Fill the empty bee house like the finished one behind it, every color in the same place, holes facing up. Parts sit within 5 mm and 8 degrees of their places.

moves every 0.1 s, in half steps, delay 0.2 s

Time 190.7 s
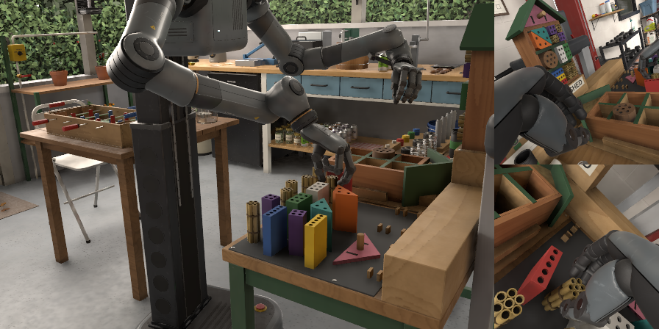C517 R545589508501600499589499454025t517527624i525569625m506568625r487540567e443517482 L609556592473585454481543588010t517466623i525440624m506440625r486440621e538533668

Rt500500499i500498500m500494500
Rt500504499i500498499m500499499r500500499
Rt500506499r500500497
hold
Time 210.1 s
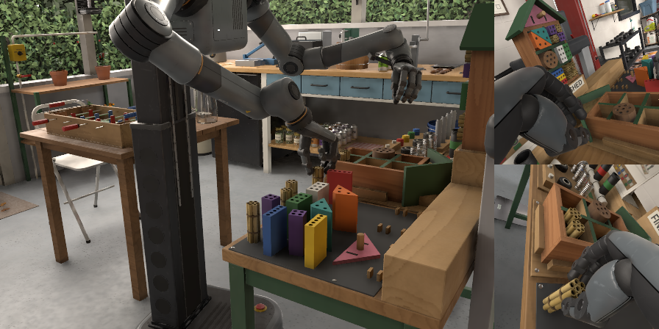C517 R540589527501600500592499538023t517526623i525566625m506566625r487540563e449502474 L609556592473585454481543588010t517466623i525440624m506440625r486440621e538533668

R500468500m500498499
R500444500
R503422500
R513414508
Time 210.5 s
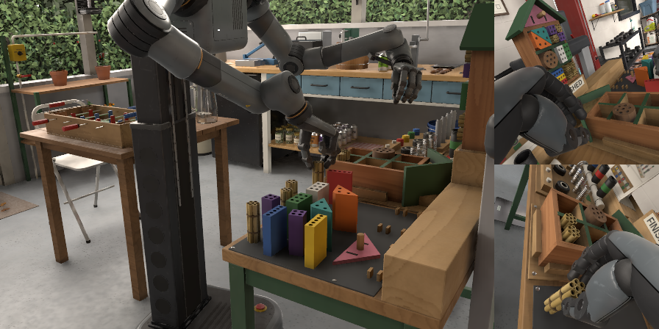C517 R540579527501600500593499538023t517526623i525565625m506565624r487541562e449497472 L609556592473585454481543588010t517466623i525440624m506440625r486440621e538533668

R525420517
R545438527
R564456537e566504499
R578470545500498500500e585520507
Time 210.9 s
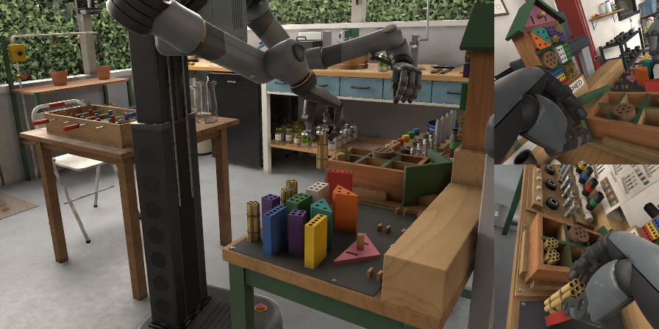C517 R547564532501600500593499538023t517526623i525565625m506565624r487541562e453490471 L609556592474585454481543588010t517466623i525440624m506440625r486440621e538533668

R578480545 L501500502
R560494538
R539504523
R517504510 L499500498
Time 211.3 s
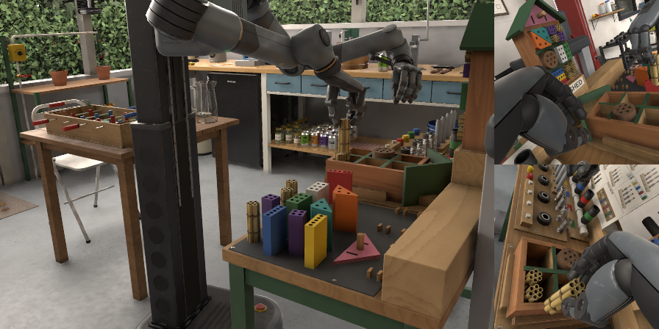C517 R561561540501600500592499539023t517526623i525565625m506565624r487541562e470495473 L609556592473585454481543588010t517466623i525440624m506440625r486440621e538533668

R504500502
R500500500
hold
R500502500
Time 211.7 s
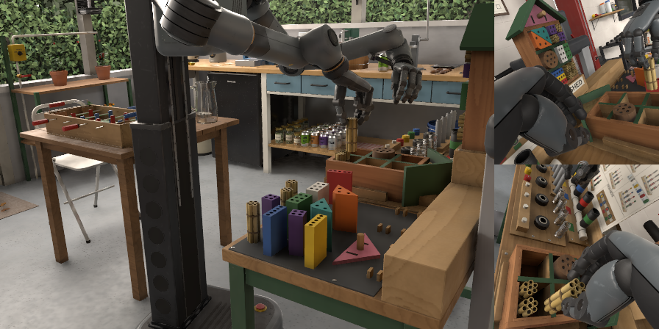C517 R563561541501600500592499539023t517526623i525565625m506565624r487541562e473496474 L609556592474585454481543588010t517466623i525440624m506440625r486440621e538533668

R501508502504502499500
R501516502509504498500
R500516500507502500500
R500516500
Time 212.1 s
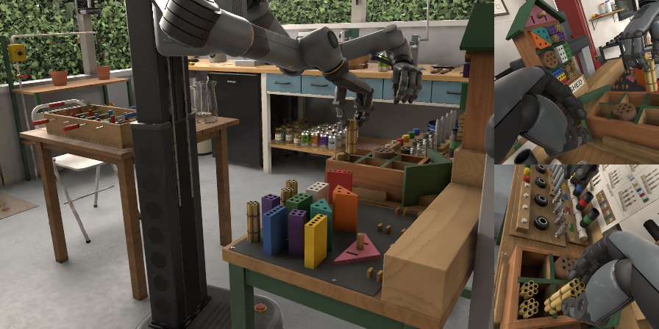C517 R563563542501600503593497537023t517526623i525565625m506565624r487541562e472498475 L609556592473584454481543588010t517466623i525440624m506440625r486440621e538533668

R498516501
R497516502 L498500501
R498514504
R498512501
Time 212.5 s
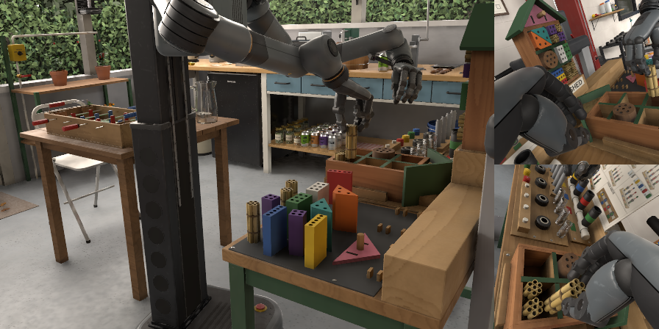C517 R563567542501600505593497537023t517526623i525565625m506565624r487541562e471500475 L609556592473585454481543588010t517466623i525440624m506440625r486440621e538533668

R500512500
R499512498
R500508500
R500502500
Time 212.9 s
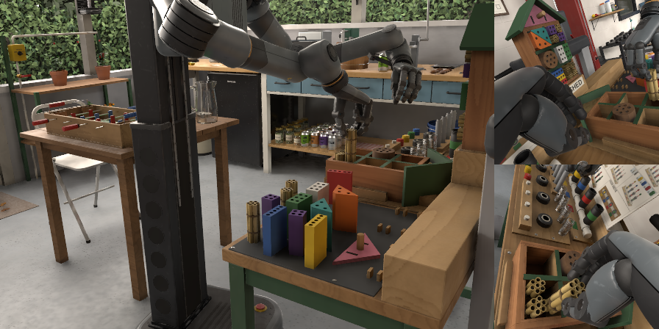C517 R563569542501600505593497537023t517526623i525565625m506565624r487541562e471502476 L609556592473585454481543588010t517466623i525440624m506440625r486440621e538533668

hold
hold
R499520498
R499540496
R499554496
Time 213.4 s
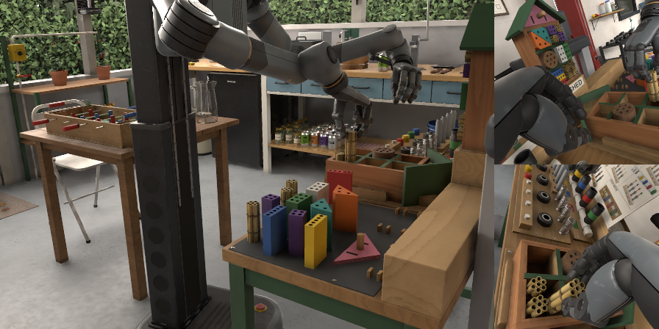C517 R563570542501600505593497537023t517526623i525565625m506565624r487541562e471503476 L609556592473585454481543588010t517466623i525440624m506440625r486440621e538533668

R500556500
R500546500
R500528500
R498514501500502500500
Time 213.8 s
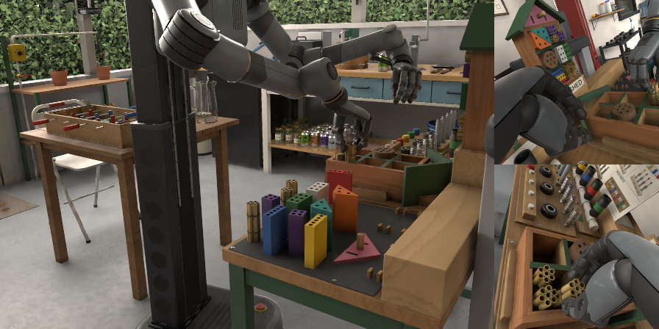C517 R563583542501600505593497537023t517526623i525565625m506565624r487541562e471509479 L609556592473585454481543588010t517466623i525440624m506440625r486440621e538533668

hold
hold
hold
Rt501502500m500499500
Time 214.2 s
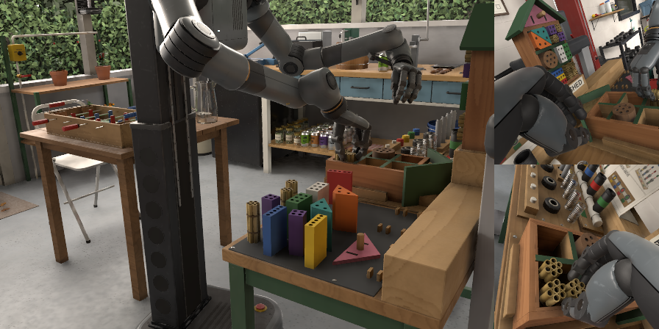C517 R563584542501600505593497536023t517526623i525565625m506565624r487541562e470511480 L609556592473585454481543588010t517466623i525440624m506440625r486440621e538533668

Rt500501500i500499500
Rt500499500i500501500m500501500
Rt500499500i500502500m500502500
Rt500498500i500502500m500502500
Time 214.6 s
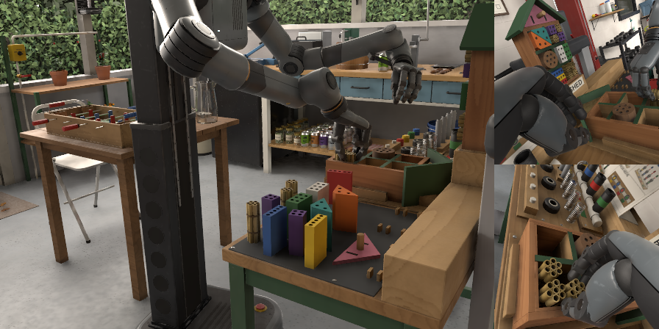C517 R563584542501600505593497536024t517525623i525565625m506566625r487541562e470511480 L609556592473585454481543588010t517466623i525440624m506440625r486440621e538533668

Rt500497500i500503500m500503500
Rt500498500i500505500m500503500r500500502
Ri500504500m500503500r500499503
Ri500502500r500499504
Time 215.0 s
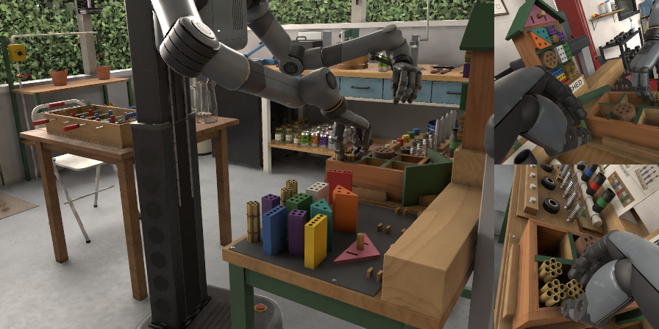C517 R563584542501600505593497536030t517523623i526569625m506569625r487541562e470511480 L609556592473585454481543588010t517466623i525440624m506440625r486440621e538533668

R500498500
R499492498
R496470495r500500501e501474487
R489452488500502500500
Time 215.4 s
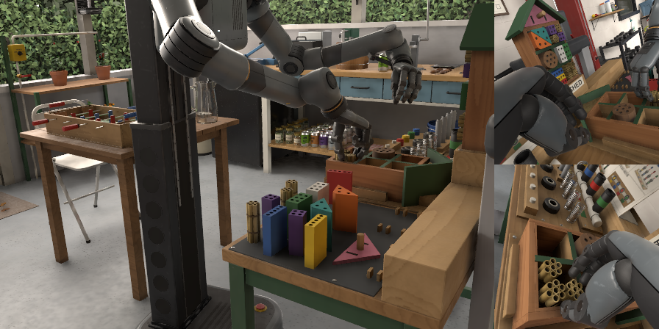C517 R563583541501600505593497536032t517523623i526571625m506571625r487540566e470510479 L609556592473585454481543588010t517466623i525440624m506440625r486440621e538533668

R465460469498510501500
R438478446498518501500
R425490436498522501500
R423498432498526501500
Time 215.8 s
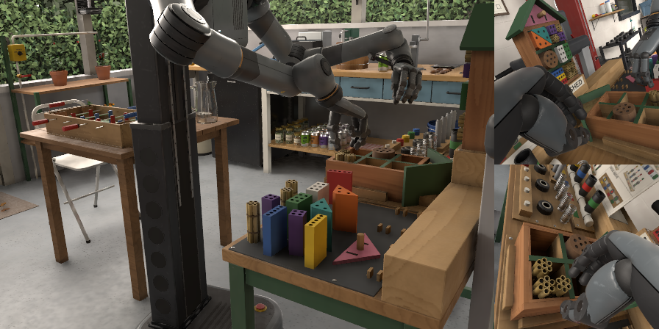C517 R554575533501600504596498528032t517523623i526571625m506571625r487540567e462503474 L609556592473584454481543588010t517466623i525440624m506440625r486440621e538534668

R424502434498528501500
R425502436497528502500
R425502436497528502500
R427502434498526501500e434442504 L501500502
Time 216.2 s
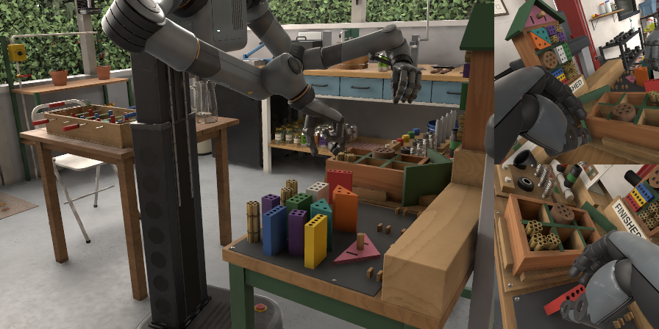C517 R539575520501600502600498510032t517523623i526571625m506571625r487540567e442495473 L609556592473584454481543588010t517466623i525440624m506440625r486440621e538533668

R427506434498524501500e445436506
R432514441498520501500
R452530458498514501500
R476540478
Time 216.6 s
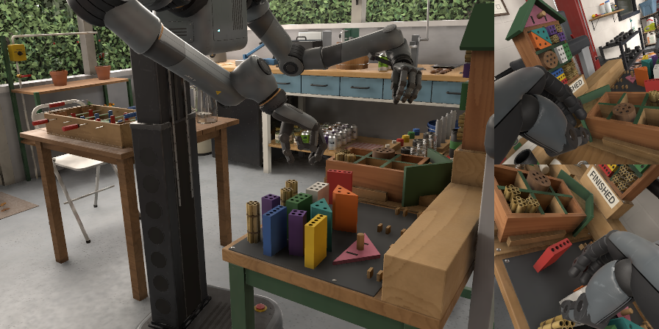C517 R524577506501600500600499492032t517523623i526571625m506571625r487540567e430483474 L609556592473584454481543588010t517466623i525440624m506440625r486440621e538533668

R492528493
hold
R501502502
R500500500
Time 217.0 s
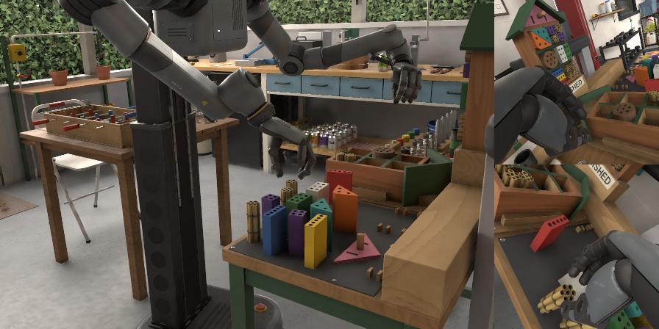C517 R520582503501600500599499489032t517523623i526571625m506571625r487540567e428485475 L609556592473585454481543588010t517466623i525440624m506440625r486440621e538533668

R500502500
R502514499500502500500 L499500498
R502526499500504500500
R502528499
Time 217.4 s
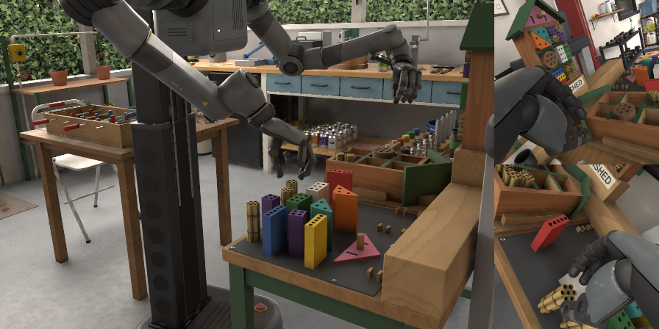C517 R521584503501600500599499489032t517523623i526571625m506571625r487540567e428486475 L609556592474585454481543588010t517466623i525440624m506440625r486440621e538533668

R500524500
R498516501
hold
R500500500
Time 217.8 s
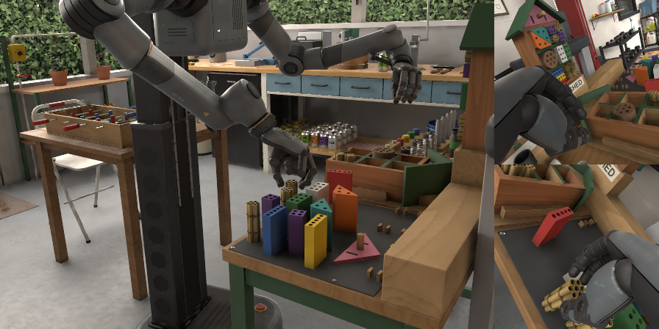C517 R521589503501600500599499487032t517523623i526571625m506571625r487540567e428491476 L609556592473585454481543588010t517466623i525440624m506440625r486440621e538533668

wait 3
Rt500504500i499494500m500495500
hold
Rt500504500i499494500m500495500
Rt500503501i499494500m500495500
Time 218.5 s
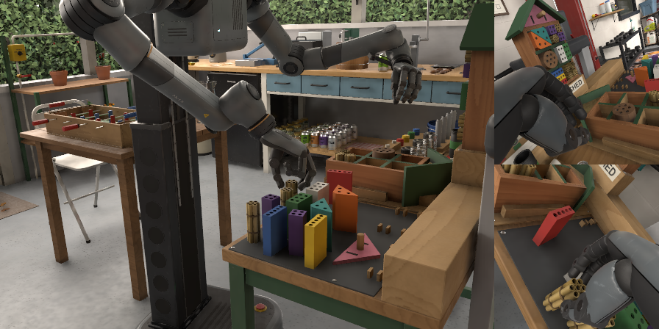C517 R521589503501600500599499487025t517525623i525567625m506567625r487540567e428492476 L609556592473585454481543588010t517466623i525440624m506440625r486440621e538533668

Rt500499501i500498500m500495500
Rt501503499i500498499m500499499r500500499
Rt501505498i500498499r500500497
Rt501508498i500496499m500498499
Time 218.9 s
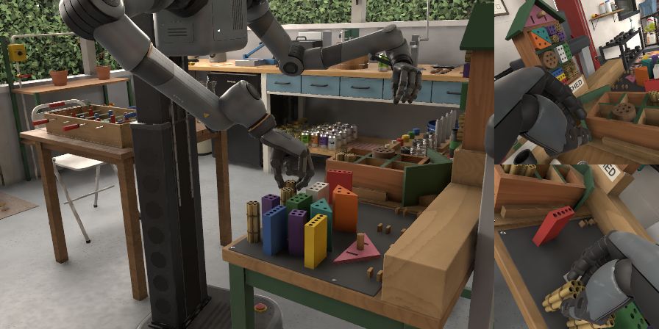C517 R521589503501600500599499487023t517524624i525564625m506564625r487540566e428491476 L609556592473585454481543588010t517466623i525440624m506440625r486440621e538533668

R500490500t500507499r500500497
R500474500t500506499r500501498
R500450500
R500426500
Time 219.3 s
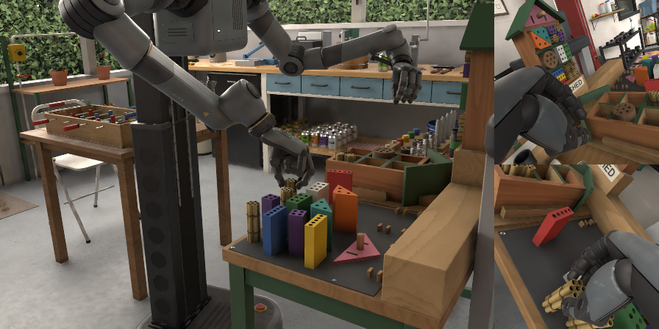C517 R521585503501600500599499487022t517526624i525564625m506565625r487541562e428489475 L609556592473585454481543588010t517466623i525440624m506440625r486440621e538533668

R510414510
R526418525
R545436541
R560458555e541548488
